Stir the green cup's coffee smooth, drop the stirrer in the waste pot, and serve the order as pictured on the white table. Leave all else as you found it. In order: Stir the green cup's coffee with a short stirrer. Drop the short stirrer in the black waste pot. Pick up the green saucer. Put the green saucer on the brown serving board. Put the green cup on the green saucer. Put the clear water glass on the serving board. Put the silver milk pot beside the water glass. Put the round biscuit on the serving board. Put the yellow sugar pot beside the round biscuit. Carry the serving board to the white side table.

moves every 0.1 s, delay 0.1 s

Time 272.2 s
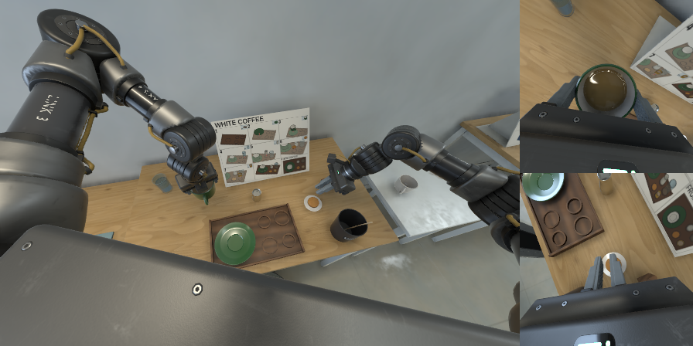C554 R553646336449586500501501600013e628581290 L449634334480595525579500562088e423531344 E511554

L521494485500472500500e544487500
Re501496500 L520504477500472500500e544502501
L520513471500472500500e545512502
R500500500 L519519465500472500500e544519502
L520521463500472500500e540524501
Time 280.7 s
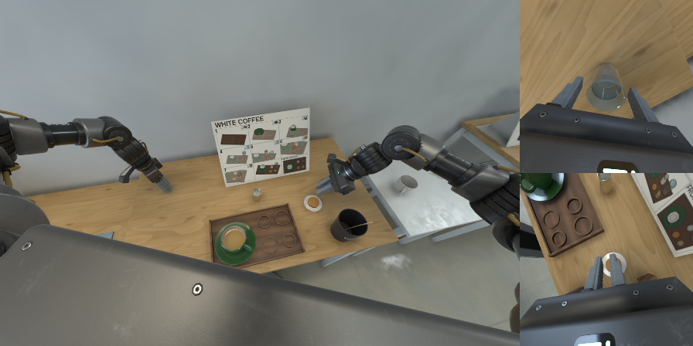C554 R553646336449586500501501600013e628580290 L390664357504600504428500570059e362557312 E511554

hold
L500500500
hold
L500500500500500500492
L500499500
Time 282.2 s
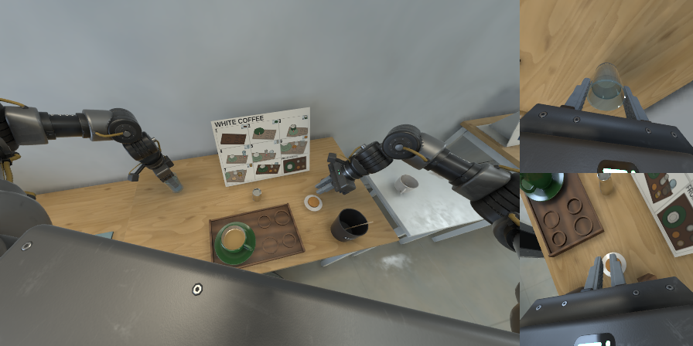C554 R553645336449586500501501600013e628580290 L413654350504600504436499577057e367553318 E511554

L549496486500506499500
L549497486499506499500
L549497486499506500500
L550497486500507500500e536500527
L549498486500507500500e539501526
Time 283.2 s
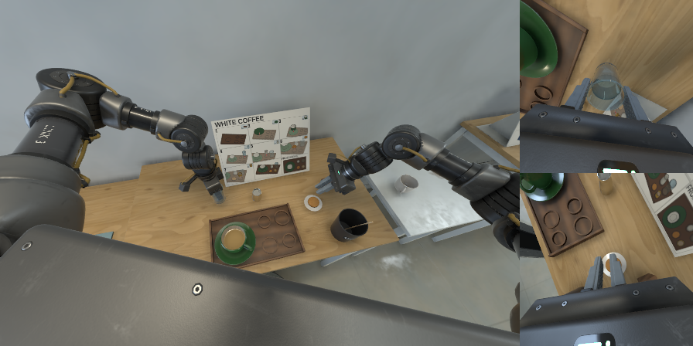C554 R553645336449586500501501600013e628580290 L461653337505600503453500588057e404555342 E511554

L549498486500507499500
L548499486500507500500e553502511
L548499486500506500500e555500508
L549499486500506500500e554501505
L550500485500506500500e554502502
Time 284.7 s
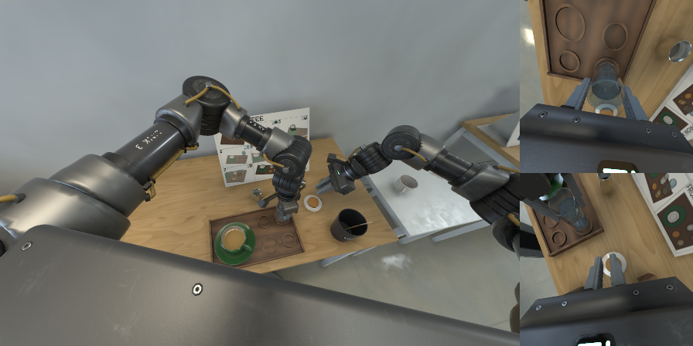C554 R553646336449586500501501600013e627580290 L521655320506600502478500598057e467560341 E511554

hold
hold
hold
L500504499
L500509500
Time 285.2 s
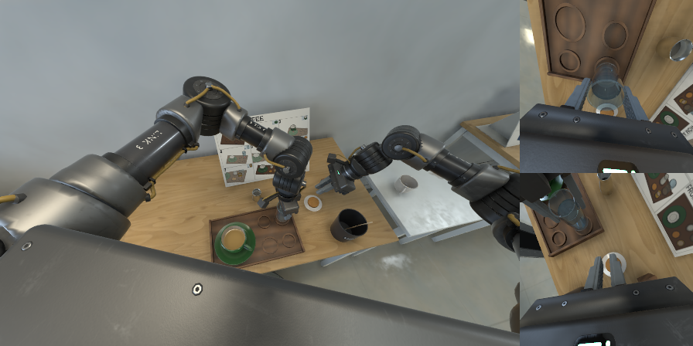C554 R553646336449586500501501600013e627580290 L521655320506600502478500598057e467561341 E511554

L500514500
L500516500
L500513499
L500507500
hold
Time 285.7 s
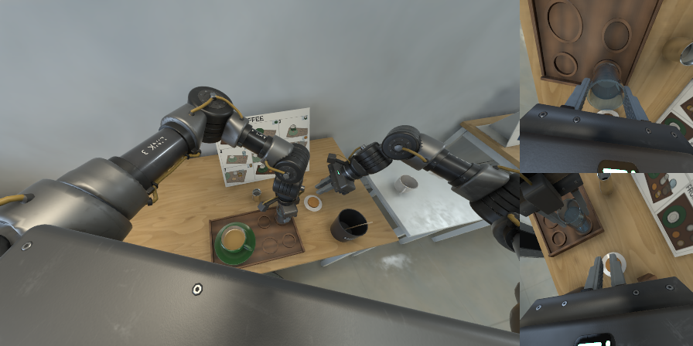C554 R553646336449586500501501600013e627580290 L522662320506600502478500598057e468566340 E511554

L499501500500500500512
hold
hold
L500500500
hold
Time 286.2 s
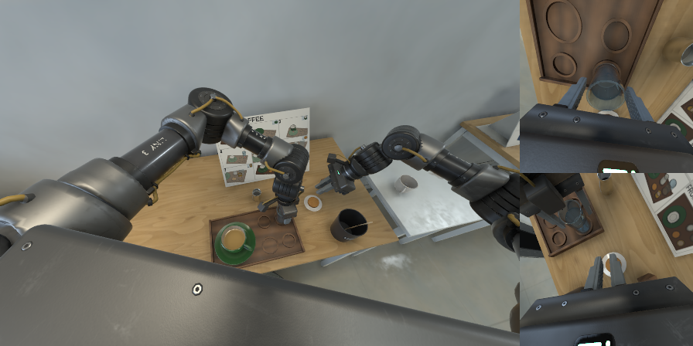C554 R553646336449586500501501600013e628580290 L521662320506600501478500598069e468566340 E511554

hold
L500494499
L499488500
L497480502500501500500
L493475504500504500500
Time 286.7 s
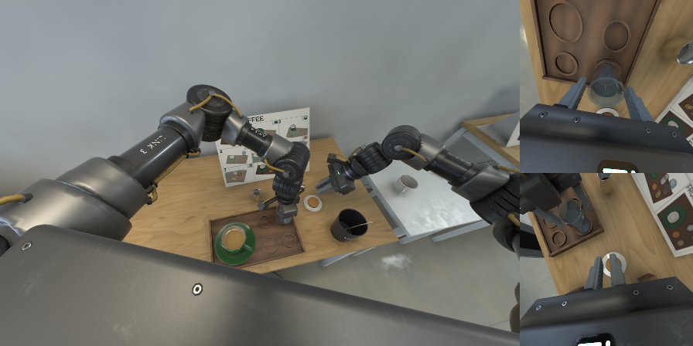C554 R553646336449586500501501600013e627580290 L521658320506600501479500598069e467563341 E511554

L482479511500511500500
L470488519500518500500e470482510
L459499528500524501500
L456505533500527501500
L459511537499527500500
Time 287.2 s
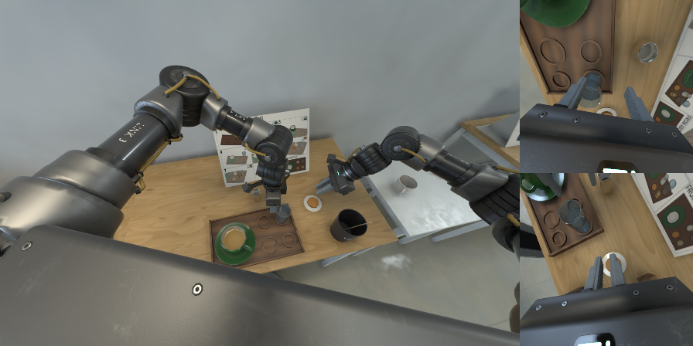C554 R553646336449586500501501600013e627581290 L506654331505600500511499599069e451556346 E511554

L467513539500525500500
L477512532500519500500
L487508521500513500500
L494504510
hold
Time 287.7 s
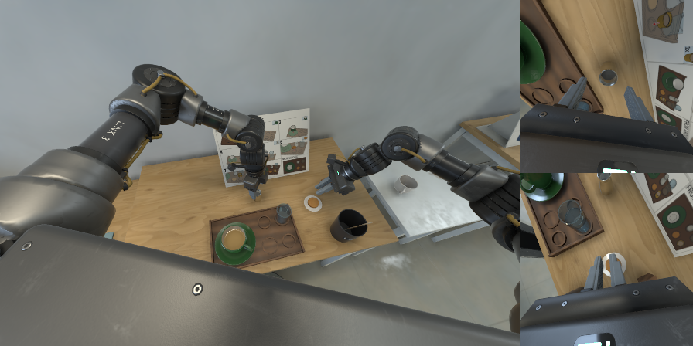C554 R553646336449586500501501600013e627581290 L495659344505600498539500592069e440557347 E511554

hold
hold
hold
R500503500500497498540 L500505500
R501507500500493497540 L500512500
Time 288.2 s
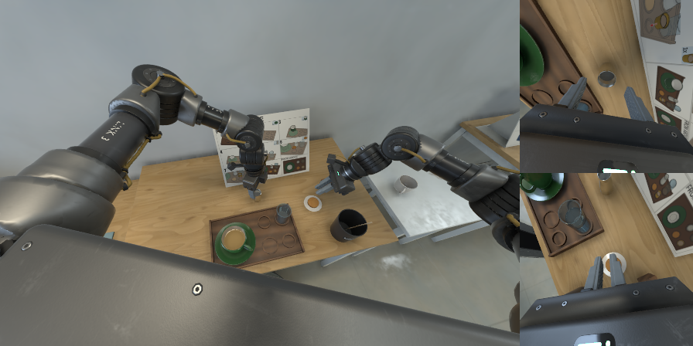C554 R553647336449586499499501600017e627581291 L495659344505600498539500592069e440557347 E511554

R502513500501488494540e489491515 L500522500e506513500
R503519501501483492537e484489520 L499529501
R504525501502481490500e479493522 L499529501
R504528501502481491500e477499519 L499524500
R503524500502485493500 L500515500
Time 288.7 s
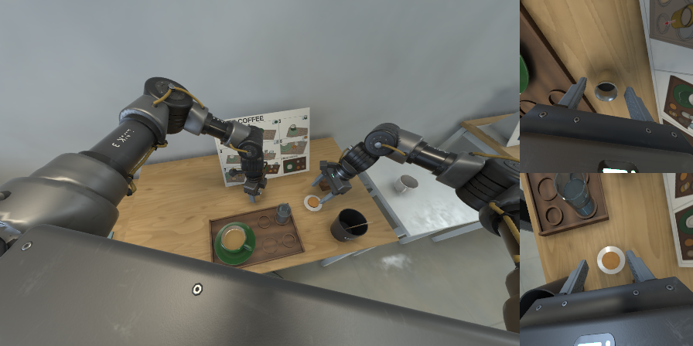C554 R555656336463592489472500596069e619577299 L495671344505600498539500592069e443565346 E511554

R503517500501490495500 L500509499501501500465
R502509499
R501503500501499499500 L500501499500500500500
hold
hold
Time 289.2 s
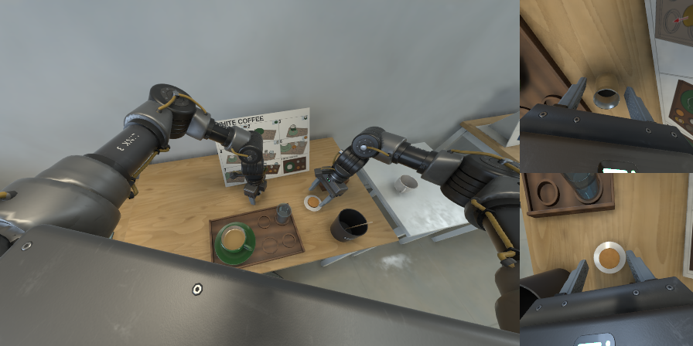C554 R556661337468594487464500593069e615578301 L495673344505600498539500592069e443567346 E511554

hold
hold
hold
hold
hold
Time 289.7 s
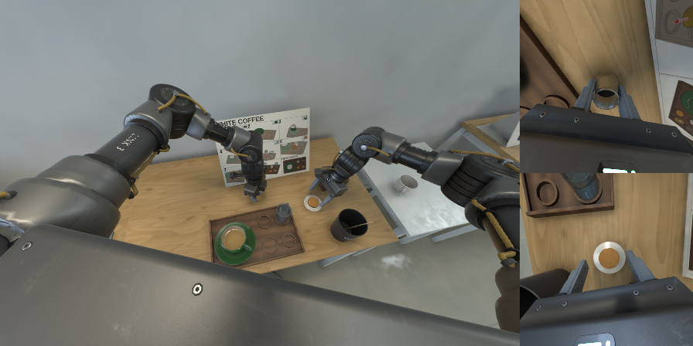C554 R556661337468594487464500593069e615578301 L495674344505600498539500592038e443567346 E511554

L500499500500500500493
L500498500500500500504
L500497500
L501494499
L501490497
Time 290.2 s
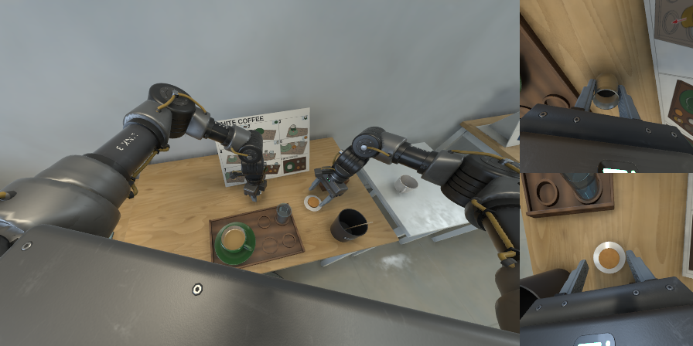C554 R556661337468594487464500593069e615578301 L495672344505600498539500592038e443566346 E511554

L503486490500499500500
L505484483500498500500
L508484473500497500500
L509487465500496501500
L511492460500496501500
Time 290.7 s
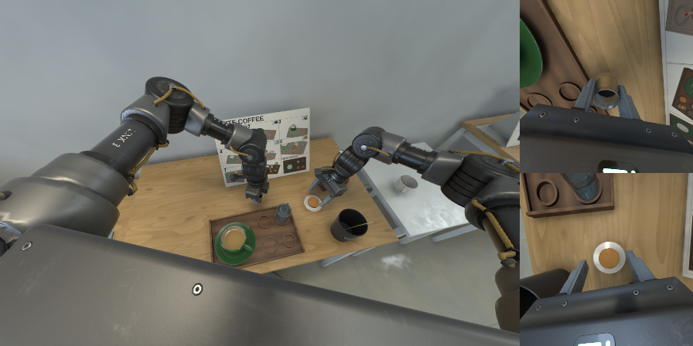C554 R556661337468594487464500593069e615578301 L498665334505600499535500594038e445563346 E511554

L511495459500496500500e520503497
L511498462499496500500e519504497
L508500469499497500500e518506496
L506501477499498500500e513505497
L504501486
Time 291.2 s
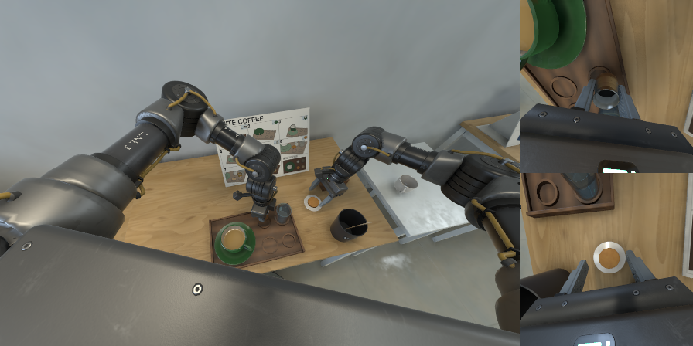C554 R556661337468594487464500593069e615578301 L503664317505600498530500595038e453565345 E511554

L502500494500499500500
hold
hold
hold
L499505500
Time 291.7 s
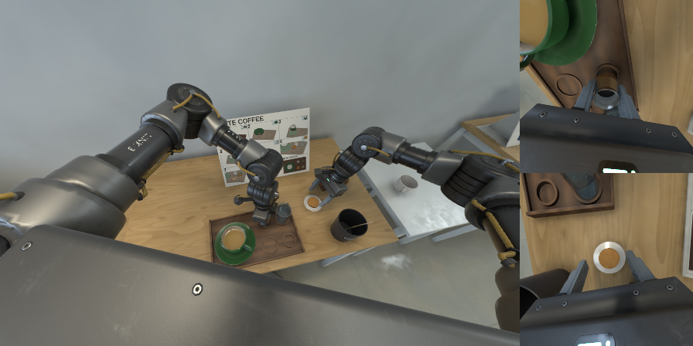C554 R556661337468594487464500593069e615578301 L503665316505600498529500596038e454565344 E511554

L499510500
L499514500
L499515501
L499512501
L499508500
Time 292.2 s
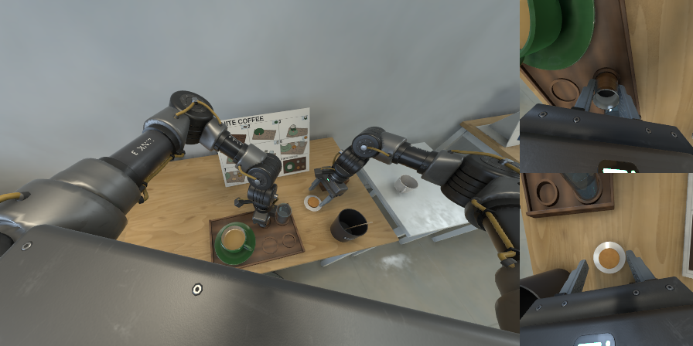C554 R556661337468594487464500593069e615578301 L503671316505600498529500596038e454570343 E511554

L500503500
L500501500500500500515
hold
hold
hold
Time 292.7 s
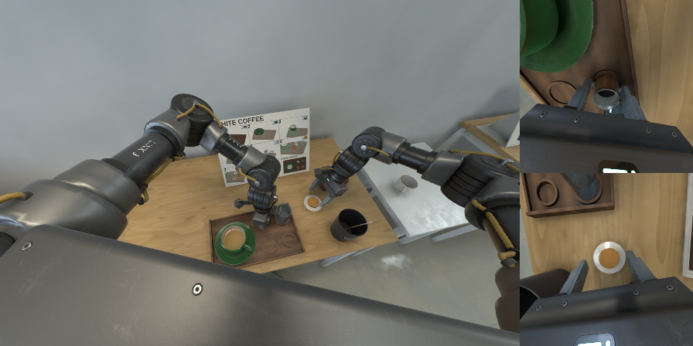C554 R556661337468594487464500593069e615578301 L503672316505600498529500596053e454571343 E511554

hold
L500499499
hold
hold
hold
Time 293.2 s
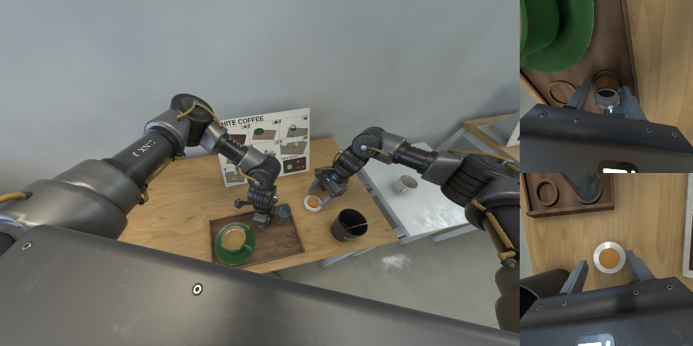C554 R556661337468594487464500593069e615578301 L503672316505600498529500596053e454571343 E511554

R500504500 L500495500
R499510500 L500489500
R499519500 L499479500
R499524500 L497471501500501500500
R499523500 L487468503500505499500e487471506
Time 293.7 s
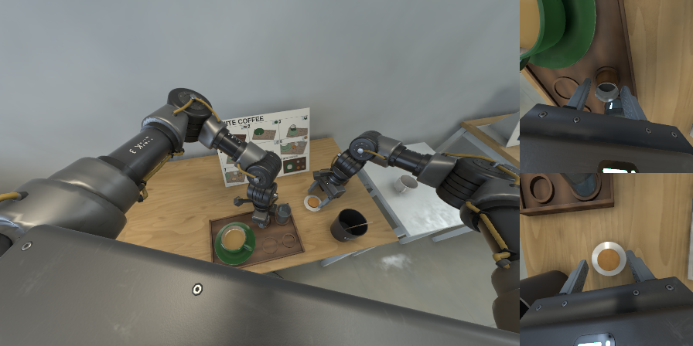C554 R555668337468594487464500593069e613582301 L502664316505600498530500596053e453566345 E511554

R499518500 L476470504500509498500
R499511501 L462473506499513497500
R499507500500500500477 L453475508498516497519
L449477509497517497500
L448477509497518497500
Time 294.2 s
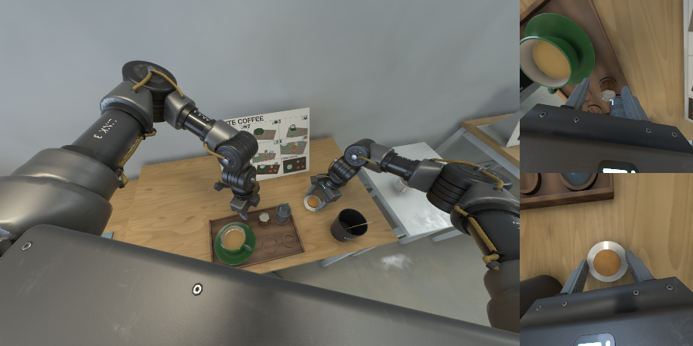C554 R555674337468594487464500593052e612585301 L484650319509599495550500586071e430553347 E511554

L449476509498518497500e431479489
R501500500500500500497 L449476509498518497500e433478483
L449477508497517497500e434477478
L448477508496518497500
L448478508496518498500
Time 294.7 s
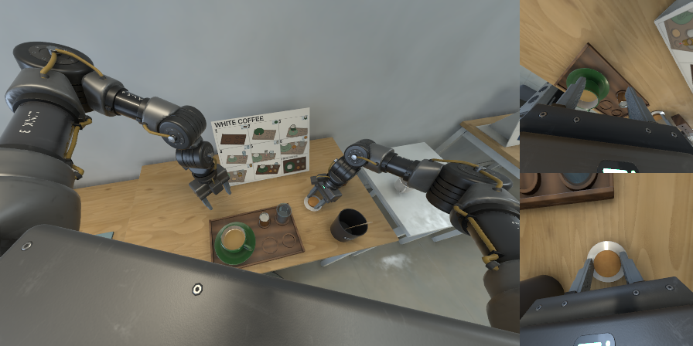C554 R555674337468594487464500593047e611585301 L455637324512598486577500564072e395542338 E511554

L449481504497518498500
R500498500 L453489494497518498500
R500494500 L456499483496519498500
R500488500 L460511471496519499500
R500482498 L463518463496519499500
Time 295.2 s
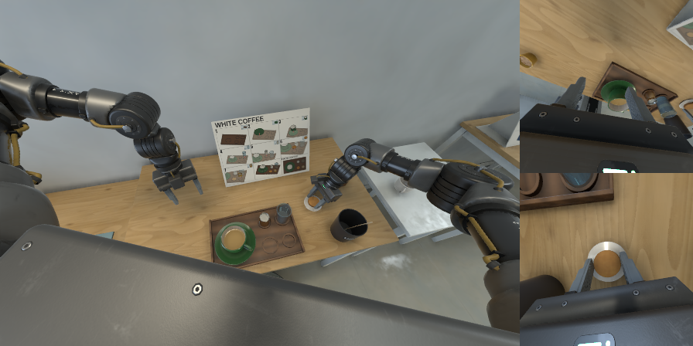C554 R555671337468594487464500593047e612584301 L432636317510597476593499536072e373542323 E511554

R496476492 L464522459496519499500e477515480
R490473484500501500500 L463522459496519500500e478520479
R483476473500502500500 L463522459496519500500e477524477
R477481464500503500500 L463521459495519500500e480521476
R474485458500504500500 L462522458495519500500e482517477
